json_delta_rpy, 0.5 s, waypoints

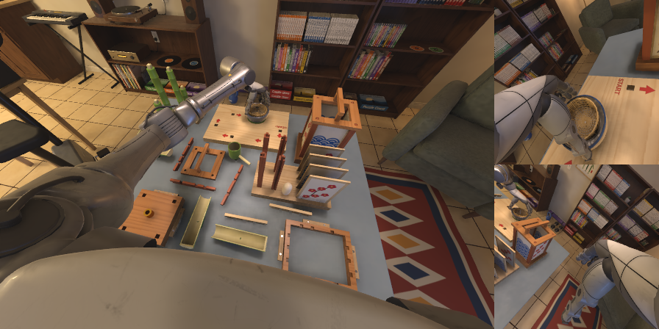R 472 -440 416, 0 0 -100, 99 17 0, 104, tips 9 -10 133, 25 112 135, 6 113 135, -11 113 131. L 814 106 89, -4 -7 -100, -77 64 -1, 104, tips 8 12 132, 25 -114 134, 7 -115 134, -12 -115 131. Base. Head 12 55. Camera 126 13 599, 56 12 -82, 21 -98 0

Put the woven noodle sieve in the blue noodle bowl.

{"right": {"position": {"x": 0.2, "y": -0.1, "z": -0.2}, "rotation": {"roll": -0.1, "pitch": 0.0, "yaw": 0.0}, "thumb": {"thumb_x": 0.0, "thumb_y": 0.2, "thumb_z": 0.1}, "index": {"index_x": 0.0, "index_y": -0.1, "index_z": 0.0}, "middle": {"middle_x": 0.1, "middle_y": -0.1, "middle_z": 0.0}, "ring": {"ring_x": 0.0, "ring_y": -0.1, "ring_z": 0.0}}, "left": {"position": {"x": 0.2, "y": 0.0, "z": 0.1}, "rotation": {"roll": -0.4, "pitch": -0.4, "yaw": -0.5}, "grip": 0.84, "thumb": {"thumb_x": 2.1, "thumb_y": -12.3, "thumb_z": 1.2}, "index": {"index_x": -0.1, "index_y": 11.8, "index_z": 1.5}, "middle": {"middle_x": -0.5, "middle_y": 12.7, "middle_z": 1.5}, "ring": {"ring_x": 0.0, "ring_y": 13.8, "ring_z": 0.5}}, "base": {"forward": 0.0, "left": 0.1, "turn_left": 0.0}, "head": {"pan": 0.1, "tilt": 0.0}}
